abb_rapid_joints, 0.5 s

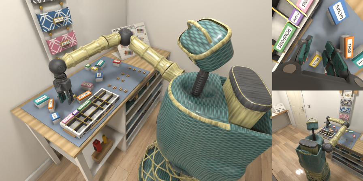R joints 113 23 74 91 112 79 -32, 774 37 96, 2 8 -100, 99 10 2, 40. Torso joints 438. Base. Camera 195 574 768, 18 -73 -66, -96 -27 3
MoveAbsJ [112.8,23.3,74.2,91.0,112.1,79.1,-32.4], vmax, fine, tool0;
g_MoveTo 39.6;
Set_torso [437.5];
Set_base [0.0,0.0,0.0];

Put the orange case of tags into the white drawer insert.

MoveAbsJ [108.3,13.8,75.2,70.4,110.9,86.0,-63.7], vmax, fine, tool0;
